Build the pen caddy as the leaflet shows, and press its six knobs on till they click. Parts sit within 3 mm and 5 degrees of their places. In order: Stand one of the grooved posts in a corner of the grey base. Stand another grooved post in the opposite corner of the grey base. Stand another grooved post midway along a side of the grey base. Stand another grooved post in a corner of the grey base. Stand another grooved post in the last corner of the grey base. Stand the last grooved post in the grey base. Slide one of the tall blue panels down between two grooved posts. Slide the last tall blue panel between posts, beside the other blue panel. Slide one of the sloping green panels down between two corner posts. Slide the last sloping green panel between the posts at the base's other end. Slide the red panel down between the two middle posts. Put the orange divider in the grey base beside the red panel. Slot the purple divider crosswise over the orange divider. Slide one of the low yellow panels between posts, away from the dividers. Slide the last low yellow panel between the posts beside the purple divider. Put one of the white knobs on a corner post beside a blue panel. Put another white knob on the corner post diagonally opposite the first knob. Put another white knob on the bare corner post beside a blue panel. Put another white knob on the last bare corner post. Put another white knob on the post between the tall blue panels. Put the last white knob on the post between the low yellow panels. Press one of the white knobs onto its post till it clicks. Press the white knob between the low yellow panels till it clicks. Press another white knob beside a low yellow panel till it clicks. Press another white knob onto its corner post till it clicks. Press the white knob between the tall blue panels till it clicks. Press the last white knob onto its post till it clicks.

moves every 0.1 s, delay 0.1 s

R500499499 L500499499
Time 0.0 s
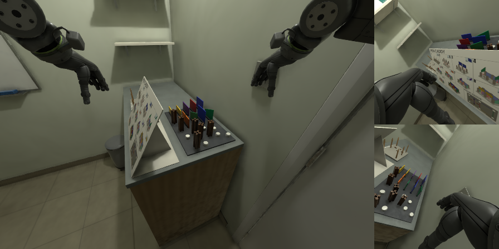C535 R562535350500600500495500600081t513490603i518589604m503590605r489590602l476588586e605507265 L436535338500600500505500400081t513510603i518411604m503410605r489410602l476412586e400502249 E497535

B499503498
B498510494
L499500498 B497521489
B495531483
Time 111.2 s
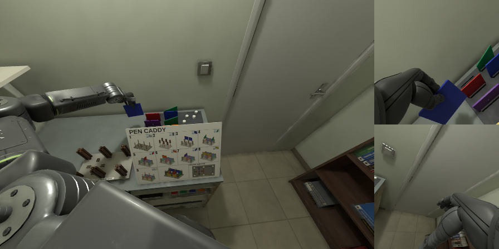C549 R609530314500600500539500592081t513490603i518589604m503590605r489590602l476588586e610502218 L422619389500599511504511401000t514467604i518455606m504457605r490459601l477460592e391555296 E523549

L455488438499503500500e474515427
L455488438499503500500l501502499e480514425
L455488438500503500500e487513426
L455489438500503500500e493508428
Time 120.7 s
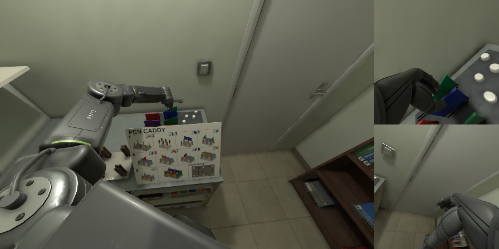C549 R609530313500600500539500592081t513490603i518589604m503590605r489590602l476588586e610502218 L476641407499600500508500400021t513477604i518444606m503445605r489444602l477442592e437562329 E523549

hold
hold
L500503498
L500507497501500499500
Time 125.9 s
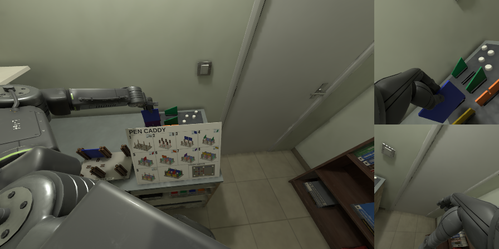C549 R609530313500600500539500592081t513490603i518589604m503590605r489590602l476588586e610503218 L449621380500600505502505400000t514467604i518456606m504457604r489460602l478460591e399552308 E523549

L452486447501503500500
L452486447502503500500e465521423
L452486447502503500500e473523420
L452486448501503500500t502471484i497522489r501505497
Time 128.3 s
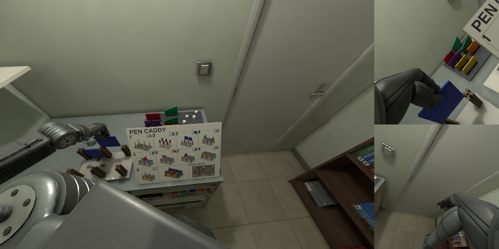C548 R609530314500600500539500592081t513490603i518589604m503590605r489590602l476588586e610503219 L407622336499600509488509401000t514467604i518456606m503457605r490460601l478460591e381563240 E523549

L500505498
L501506499
L502505499r502505497
L503503499
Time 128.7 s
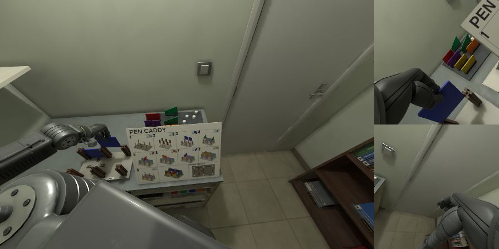C548 R609530314500600500539500592081t513490603i518589604m503590605r489590602l476588586e610503219 L407624336499600509487509401000t514467604i518456606m503457605r489460602l478460591e381563241 E523549

L502503499500500498500
L498503498500500495500i498523488r500503498e500499498
L495503498501500494500e500498496
L495502498501500495500e500498496
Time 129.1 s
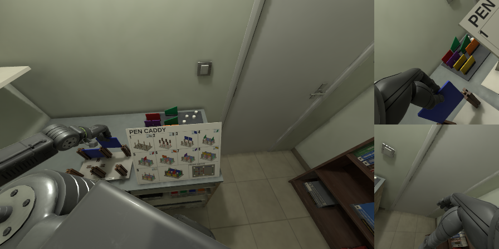C548 R609530314500600500539500592081t513490603i518589604m503590605r489590602l476588586e610502219 L408625336502600509487509401000t513467604i518456606m503457605r490460601l478460591e381563241 E523549

Le500499498
hold
hold
L500499499
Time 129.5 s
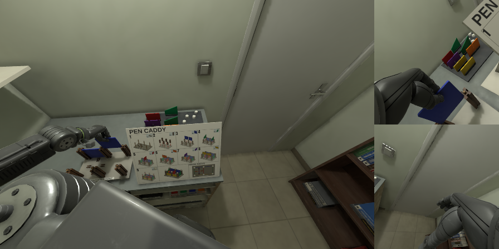C548 R609530314500600500539500592081t513490603i518589604m503590605r489590602l476588586e610502219 L407625336506599509488510401000t513467604i517456606m503457605r490460601l478460591e381563240 E523549

L500501499t501473486i499521490m501502499r501503499
L500509499t500476488i499519491r501502499
L500520499t500478489m501501499
L500530499t499480491i499518492r500502499
L500536499t499481491i499517492r500501499e502519505
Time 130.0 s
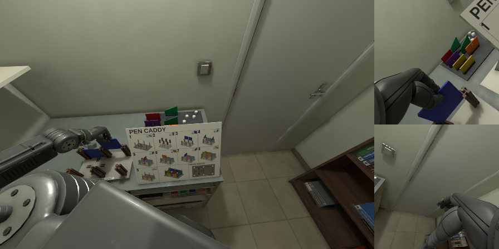C548 R609530314500600500539500592081t513490603i518589604m503590605r489590602l476588586e610502219 L407629336506599509488510401000t513467604i517455606m504457605r490459601l478460591e381563241 E523549

L499539498t499481492l500499500e503521506
L500538499t499482492i498518492m500501500
L500532498
L500524499i498517492r500501500
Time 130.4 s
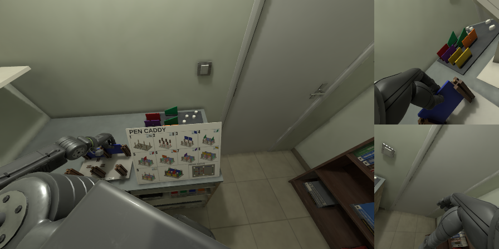C548 R609530314500600500539500592081t513490603i518589604m503590605r489590602l476588586e610502219 L407642336506599509488510401000t513467604i519456606m504456605r490459601l478459591e381570243 E523549

L500514499500500500500t499482493r500500501
hold
Lr500501500
hold
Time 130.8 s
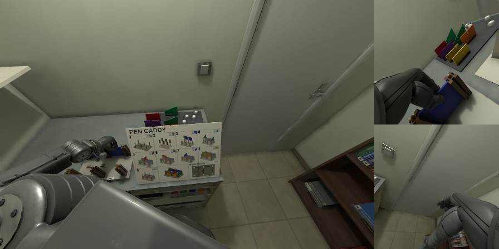C548 R609530314500600500539500592081t513490603i518589604m503590605r489590602l476588586e610502219 L407646336506599509488510401000t513468604i517456606m504457605r490459602l478459591e382573245 E523549

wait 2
Lt500491497i500509497m500500499
L500499499t500499500i500499500m500500501r500499500
Lt500501500m500499500l500499500
Lt500502500i499499500m500498500r500498500l500498500
Lt500502499i499498499m500497499r500497500l500497500
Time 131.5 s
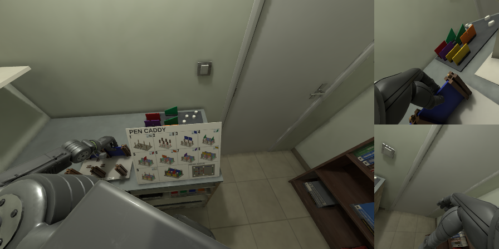C548 R609530314500600500539500592081t513490603i518589604m503590605r489590602l476588586e610502219 L407646336506599509488510401001t513469605i518454606m504456606r490458602l478459591e382573245 E523549

L500498499t500502500i500498500m500497500r500496500l500496500
L500489498t499508499i500491499m500491500r500489500l499488501
L500478499t499508500i501491499m500491500r500488500l498488501
L498466504500499500500t500505500i500493499l499490500
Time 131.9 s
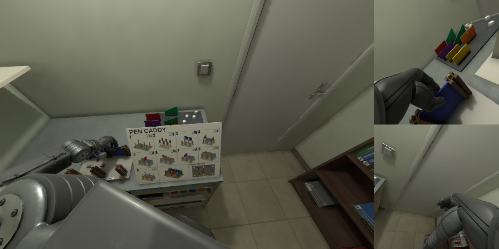C548 R609530314500600500539500592081t513490603i518589604m503590605r489590602l476588586e610502219 L407646336506599509488510401008t513472604i517451606m504452605r490454602l478453591e382572244 E523549

L495460512l500494500
L488467527500497499500e495485520
L485478542499496498500
L490489554499495497500
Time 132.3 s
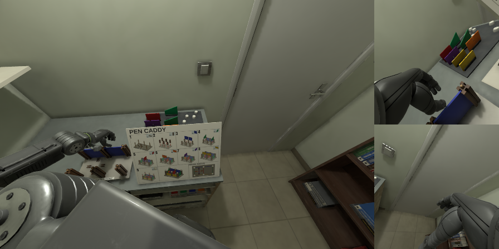C548 R609530314500600500539500592081t513490603i518589604m503590605r489590602l476588586e610502219 L405635340506599509489510401020t513477604i517444605m504445605r490444602l477443592e380566246 E523549

L500494559499494497500i501500500
L517496558500494497500
L531497556500493498500e509486569
L541497554500493498500e514480571
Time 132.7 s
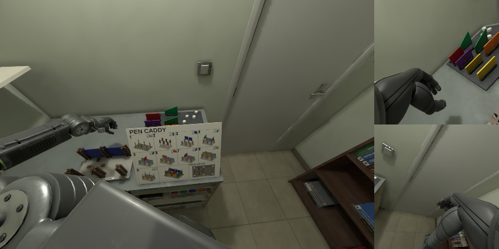C548 R609530314500600500539500592081t513490603i518589604m503590605r489590602l476588586e611502219 L405632358509599508496508400020t513477604i518444605m504444605r490444602l477442592e380564264 E523549

L546498553500493498500e521478574
L549499552499494497500e528483572
L549500552499494497500e534487568
Re500501501 L547500550499494497500e537493562
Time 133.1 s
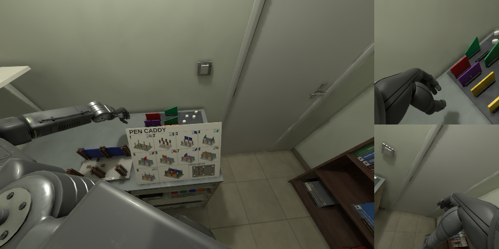C548 R609530314500600500539500592081t513490603i518589604m503590605r489590602l476588586e610502219 L418632376511599507503507400020t513477604i518444605m504444605r490444602l477442592e386557287 E523549

L544499547500494497500
L537499538500495498500
L528499528
L516498516501498499500
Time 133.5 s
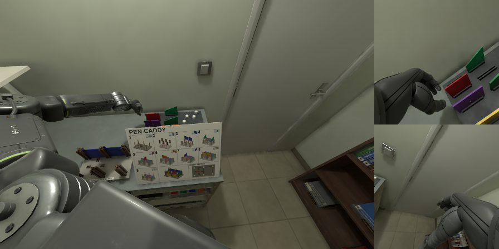C549 R609530314500600500539500592081t513490603i518589604m503590605r489590602l476588586e610502218 L432632391514599507510505401020t513477604i518444605m504444605r490444602l477442592e397555305 E523549

hold
L502498501
L500499499
hold
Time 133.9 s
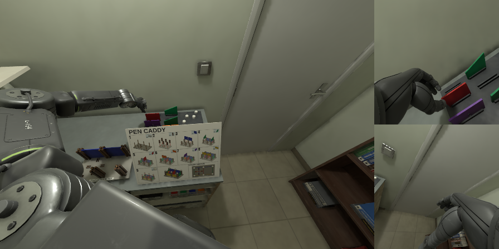C549 R609530313500600500539500592081t513490603i518589604m503590605r489590602l476588586e610502218 L436632396515599508512506401020t513477604i518444605m504444605r490444602l477442592e401555309 E523549

hold
B502497495
B506489482
B510480467
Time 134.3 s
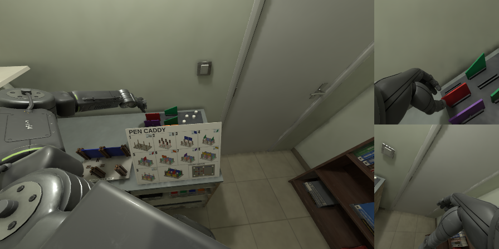C549 R609530314500600500539500592081t513490603i518589604m503590605r489590602l476588586e611502218 L437632396515599508512506401020t513477604i518444605m504444605r490444602l477442592e402555309 E523549

B511476461
B509481470
B504491487
hold
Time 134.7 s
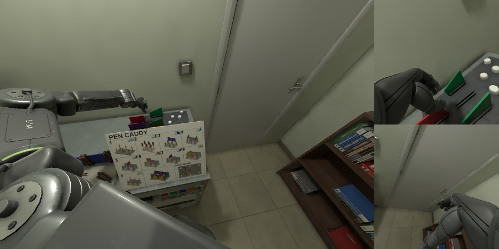C549 R610531313499600500539501592081t513490603i518589604m503590605r489590602l476588586e609503218 L437631396514599508512506401020t513477604i518444605m504444605r490444602l477442592e400555309 E523549

hold
hold
hold
hold
